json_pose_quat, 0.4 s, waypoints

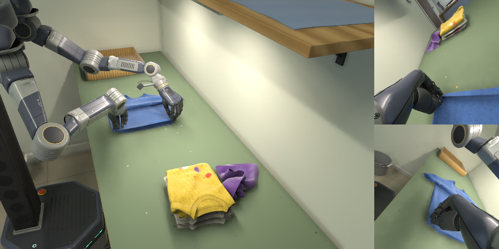R 388 -96 816, 0 5 -100, 7 100 5, 0, tips 16 43 125, 22 56 126, 4 48 126, -13 47 122, -27 49 109. L 647 -91 817, 10 -9 -99, -47 87 -13, 0, tips 15 -35 124, 22 -47 125, 4 -46 125, -12 -47 121, -28 -49 109. Base. Camera 370 -1225 1563, 24 79 -56, 96 -28 1
{"right": {"position": [0.388, -0.096, 0.816], "rotation": [0.000, -0.033, -0.999, -0.023], "gripper": 0.000, "thumb": [0.016, 0.043, 0.125], "index": [0.022, 0.056, 0.126], "middle": [0.004, 0.048, 0.126], "ring": [-0.013, 0.047, 0.122], "little": [-0.027, 0.049, 0.109]}, "left": {"position": [0.647, -0.091, 0.817], "rotation": [0.036, -0.247, 0.967, -0.058], "gripper": 0.000, "thumb": [0.015, -0.035, 0.124], "index": [0.022, -0.047, 0.125], "middle": [0.004, -0.046, 0.125], "ring": [-0.012, -0.047, 0.121], "little": [-0.028, -0.049, 0.109]}, "base": [0.000, 0.000, 0.000]}

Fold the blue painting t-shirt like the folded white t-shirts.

{"right": {"position": [0.388, -0.097, 0.818], "rotation": [-0.001, -0.033, -0.999, -0.026], "thumb": [0.016, 0.061, 0.118], "index": [0.020, 0.045, 0.122], "middle": [0.005, 0.042, 0.123], "ring": [-0.013, 0.048, 0.122], "little": [-0.028, 0.049, 0.109]}, "left": {"position": [0.647, -0.091, 0.818], "rotation": [0.036, -0.247, 0.966, -0.061], "thumb": [0.016, -0.049, 0.120], "index": [0.020, -0.040, 0.122], "middle": [0.004, -0.044, 0.123], "little": [-0.028, -0.050, 0.109]}}
